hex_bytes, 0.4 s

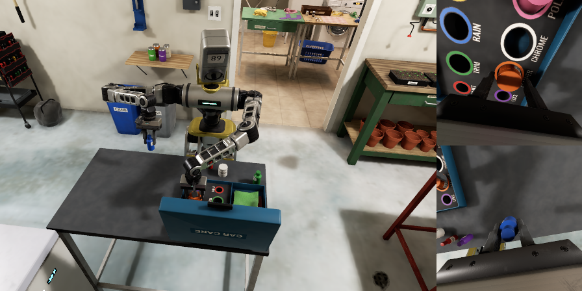R -304 847 1005, -2 97 -25, -100 0 8, 33. L -75 981 790, 1 99 10, -100 0 9, 62. Base. Camera 1040, 2 65 76, 100 -4 0

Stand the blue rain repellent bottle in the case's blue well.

800800800800800800BC97AD7BE67380080080070D800800800
